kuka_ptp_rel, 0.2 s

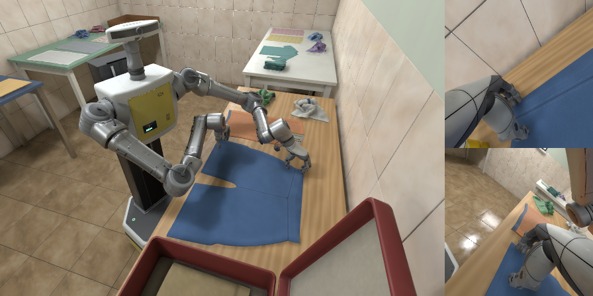R joints 65 1 -78 115 57 -66 11, 279 273 22, 0 0 -100, -36 93 0, 50, tips 13 18 134, 24 84 135, 6 84 135, -11 85 131. L joints 41 53 -45 105 31 -83 72, 695 334 23, -1 1 -100, -93 -37 0, 50, tips 13 -18 134, 25 -83 135, 6 -84 135, -11 -85 131. Torso joints 624. Base. Camera 935 -513 834, -49 59 -64, 77 63 0

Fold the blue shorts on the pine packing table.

R: PTP_REL {A1 -0.31, A2 -0.04, A3 -0.37, A4 -0.31, A5 -0.29, A6 0.29, A7 -0.22}
R: GRIP(50.5)
L: PTP_REL {A1 -0.29, A2 -0.13, A3 -0.13, A4 -0.08, A5 -0.34, A6 0.24, A7 0.11}
